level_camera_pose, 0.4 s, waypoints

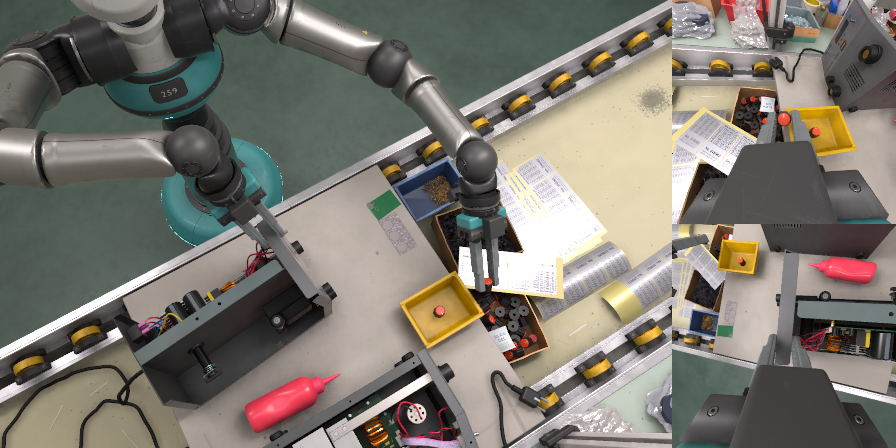R -108 874 298, 36 91 -21, -80 19 -57, 21. L 278 1000 252, 16 62 -77, -88 -26 -40, 21. Camera 1179, 0 94 34, 100 0 0
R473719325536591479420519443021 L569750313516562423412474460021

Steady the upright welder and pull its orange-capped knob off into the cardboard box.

R473719324536591478420517442000 L580766308534557426410498457000
